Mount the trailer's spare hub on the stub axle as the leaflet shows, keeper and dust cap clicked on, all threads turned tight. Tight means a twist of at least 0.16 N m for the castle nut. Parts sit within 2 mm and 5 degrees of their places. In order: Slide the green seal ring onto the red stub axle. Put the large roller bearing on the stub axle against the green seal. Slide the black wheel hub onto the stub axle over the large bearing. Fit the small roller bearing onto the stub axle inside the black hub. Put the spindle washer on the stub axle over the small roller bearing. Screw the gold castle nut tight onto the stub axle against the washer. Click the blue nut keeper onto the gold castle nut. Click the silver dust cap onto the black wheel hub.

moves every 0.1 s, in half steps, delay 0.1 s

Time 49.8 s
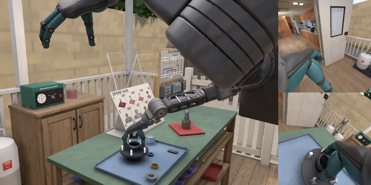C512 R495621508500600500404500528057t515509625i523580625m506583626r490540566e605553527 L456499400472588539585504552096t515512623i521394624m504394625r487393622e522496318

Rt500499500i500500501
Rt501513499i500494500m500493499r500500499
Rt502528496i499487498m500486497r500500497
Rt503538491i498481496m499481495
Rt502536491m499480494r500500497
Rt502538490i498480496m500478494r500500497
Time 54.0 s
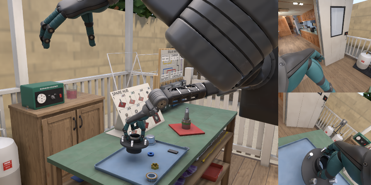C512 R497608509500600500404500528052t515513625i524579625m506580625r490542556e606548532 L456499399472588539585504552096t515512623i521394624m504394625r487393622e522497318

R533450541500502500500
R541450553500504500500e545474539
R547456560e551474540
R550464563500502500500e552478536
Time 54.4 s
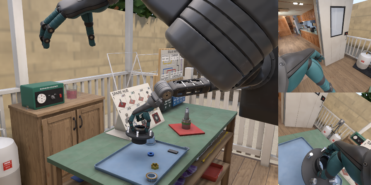C512 R505600519500600500405500530052t515513625i524579625m506580625r490542556e615544539 L456499399472588539585504552096t515512623i521394624m504394625r487393622e522496318

R550468563500502500500e558482532
R549466565500504500500e557480529
R550466563500504500500e558478528
R550468563e557478525
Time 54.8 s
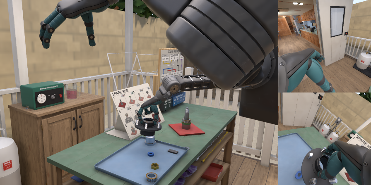C512 R515595531500600500405500532052t515513625i524579626m506580625r490542556e627541546 L456499399472588539585504552096t515512623i521394624m504394625r487393622e522496318

R552468564500502500500e558478521
R549466565500504500500e557478519
R549466565500504500500e556476516
R550468563e555476513
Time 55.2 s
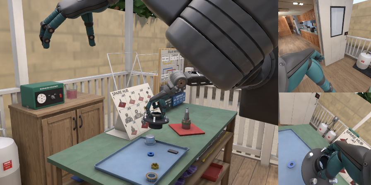C512 R526591544500600500406500534052t515513625i524579626m506580625r490542556e639537549 L456499399472588539585504552096t515512623i521394624m504394625r487393622e522497318

R550468563500504500500e554476511
R552468564e553476508
R552466564500504500500e552478506
R552466564e551478503
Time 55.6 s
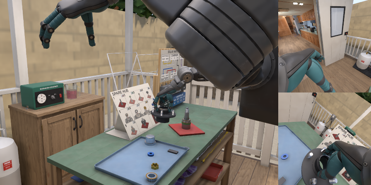C512 R537586557500600500407500536052t515513625i524579626m506580625r490542556e651533551 L456499399472588539585504552096t515512623i521394624m504394625r487393622e522496318

R550468563500502500500e547478502
R549466565500504500500e545478501
R551466566e541480499
R551468566502504501500e542480497
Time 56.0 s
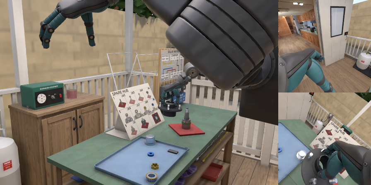C512 R548582570500600499408500538052t515513625i524579626m506580625r490542556e660529551 L456499399472588539585504552096t515512623i521394624m504394625r487393622e522496318

R552472564e538484496
R552474564500504500500e536484495
R553476567e535484494
R553478567500504500500e530486495
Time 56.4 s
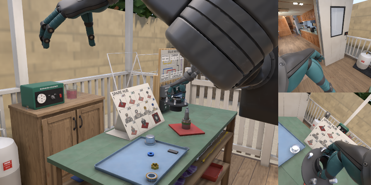C512 R559579583500600499409500540052t515513625i524579625m506580625r490542556e668526550 L456499399472588539585504552096t515512623i521394624m504394625r487393622e522496318

R553484567e528488494
R554486565500504500500e524492494
R550490563e519494495
R547492560e517492496
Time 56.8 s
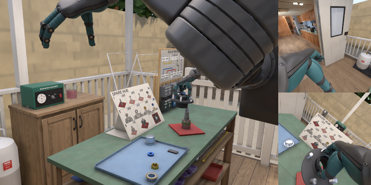C512 R570578596500600499409500542052t515513625i524579626m506580625r490542556e673525549 L456499399472588539585504552096t515512623i521394624m504394625r487393622e522496318

R540494551502502501500
R532492543502504501500
R524492531
R516492524
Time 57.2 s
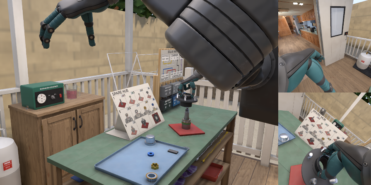C512 R577579604500600500410500544052t515513625i524579626m506580625r490542556e676525548 L456499399472588539585504552096t515512623i521394624m504394625r487393622e522497318

R509488514
hold
hold
hold
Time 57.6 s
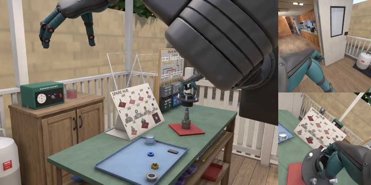C512 R578579606500600500410500544052t515513625i524579626m506580625r490542556e676525548 L456499399472588539585504552096t515512623i521394624m504394625r487393622e522497318

hold
hold
hold
hold
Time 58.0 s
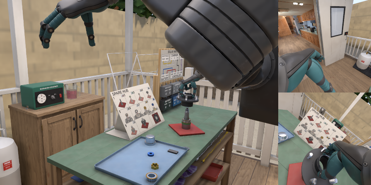C512 R578579606500600500410500544052t515513625i524579626m506580625r490542556e676525548 L456499399472588539585504552096t515512623i521394624m504394625r487393622e522497318

hold
R500488504
hold
hold
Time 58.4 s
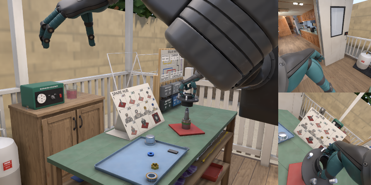C512 R578579606500600500410500544052t515513625i524579626m506580625r490542556e676525548 L456499399472588539585504552096t515512623i521394624m504394625r487393622e522497318

hold
R502488505500502500500
R504492506500504500500
R504508506
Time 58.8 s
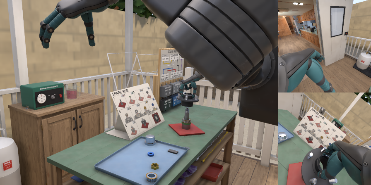C512 R579580606500600500411500545052t515513625i524579626m506580625r490542556e676525548 L456499399472588539585504552096t515512623i521394624m504394625r487393622e522497318

R502524505
R501536503
R499538502
R499540504
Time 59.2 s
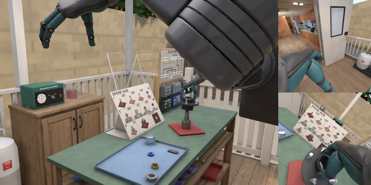C512 R579588606500600499411500546052t515513625i524579626m506580625r490542556e675527548 L456499399472588539585504552096t515512623i521394624m504394625r487393622e522497318

R499542504
R499540504
R499534502
R499524504
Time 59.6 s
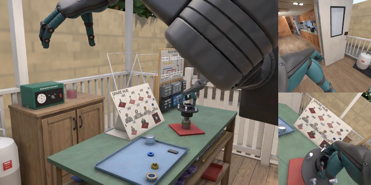C512 R579599606500600500411500546052t515513625i524579626m506580625r490542556e674531547 L456499399472588539585504552096t515512623i521394624m504394625r487393622e522497318

R499518504e493504501
R500514504e492502503
R501514503e498504499
R499514502e496506500
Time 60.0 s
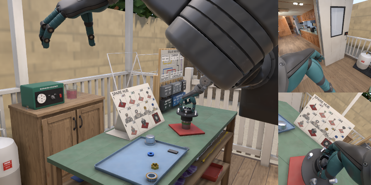C512 R579605606500600500411500546052t515513625i524579626m506580625r490542556e672533547 L456499399472588539585504552096t515512623i521394624m504394625r487393622e522496318

R499514504e493506501
R499510504e496504500
R501506503e497504501
hold
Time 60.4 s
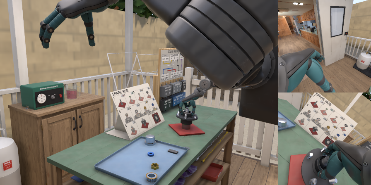C512 R579609606500600500411500545052t515513625i524579626m506580625r490542556e671534547 L456499399472588539585504552096t515512623i521394624m504394625r487393622e522496318

R503496503
hold
R502494501500502500500
hold
R501494503
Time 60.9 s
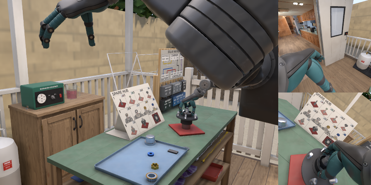C512 R579609606500600499411500546052t515513625i524579626m506580625r490542556e671534547 L456499399472588539585504552096t515512623i521394624m504394625r487393622e522496318

hold
R501504503t503529494i499485497m500486496r500501500
Rt501510499i500495499m500495499
Rt500499500i500501500m500501500r500499500
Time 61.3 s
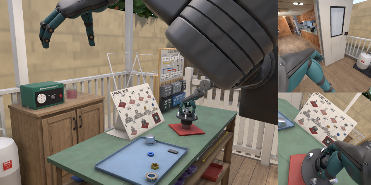C512 R579609606500600500411500546052t516512625i524579625m506580625r490543556e671534547 L456499399472588539585504552096t515512623i521394624m504394625r487393622e522496318

Rt499497500i499503500m500503500r500499500
Rt499495500i499504500m500505500
Rt499489499i499511500m500512500r500499504
Rt500492500i500512500m500508500r500499505
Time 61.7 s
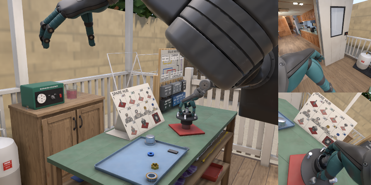C512 R579609607500600500411500546062t515508625i524584625m506585626r490542556e671534547 L456499400472588539585504552096t515512623i521394624m504394625r487393622e522496318

Rt500497500i500505500m500502500r500499505
R500496500t500502500i500498500r500499506
R500478500
R500454500
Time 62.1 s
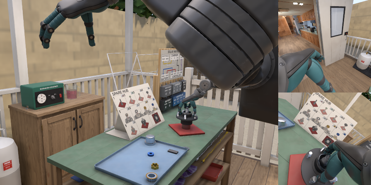C512 R580609607500600500411500546072t515503624i523590626m506590626r490540564e672534547 L456499399472588539585504552096t515512623i521394624m504394625r487393622e522496318

R500424500r500500502
R498408495500498500500
R486418471500494500500
R473446439500488500500e513476501
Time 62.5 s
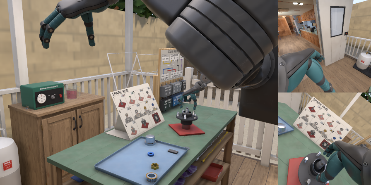C512 R579594606500600500411500546070t515504624i523589626m506589626r490540566e676529547 L456499400472588539585504552096t515512623i521394624m504394625r487393622e522496318

R461484413500482500500
R455508402500480500500
R452522394498478499500
R452522394498478499500
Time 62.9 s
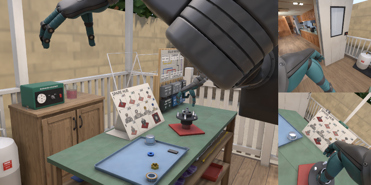C512 R571591588500600500406500534070t515504624i523589626m506589626r490540566e676528547 L456499400472588539585504552096t515512623i521394624m504394625r487393622e522496317

R451522396500478500500
R451522396500478500500
R452522394500478500500e472514506
R454522395500480500500e467514506
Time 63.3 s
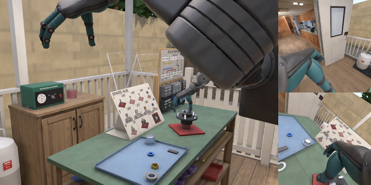C512 R561595566500600500402500519070t515504624i523589626m506589626r490540566e672532548 L456499399472588539585504552096t515512623i521394624m504394625r487393622e522496318

R453520397499480502500e461518506
R453522397498478499500
R451522396498478499500
R451522396500478500500
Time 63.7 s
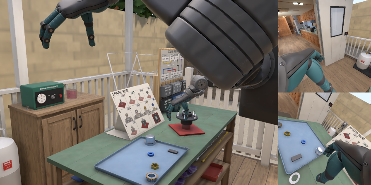C512 R552600545500600500400500504070t515504624i523589626m506589626r490540566e663536549 L456499399472588539585504552096t515512623i521394624m504394625r487393622e522496318

R451522396499480502500
R454522395500480500500
R454522395500478500500
R451520396500478500500e430526491
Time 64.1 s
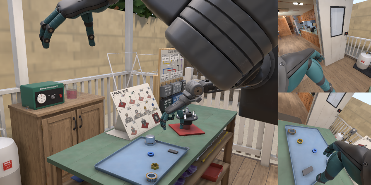C512 R542605523500600500401500489070t515504624i523589626m506589626r490540566e650543548 L456499400472588539585504552096t515512623i521394624m504394625r487393622e522496318

R452522399500480500500e427524488
R453520397500480500500
R452522394499478502500
R452522394499478502500
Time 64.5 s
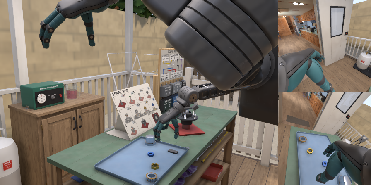C512 R532609502500600500403500474070t515504624i523589626m506589626r490540566e635549544 L456499400472588539585504552096t515512623i521394624m504394625r487393622e522496318

R451522396500478500500
R453520397500478500500
R453520402500480500500e424516459
R459518408499482502500e428512458
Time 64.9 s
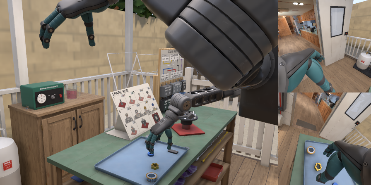C512 R522614480500600500409500459070t515504624i523589626m506589626r490540566e619554536 L456499400472588539585504552096t515512623i521394624m504394625r487393622e522496318

R466514428499486502500
R477510450500490500500
R489506474500494500500
hold
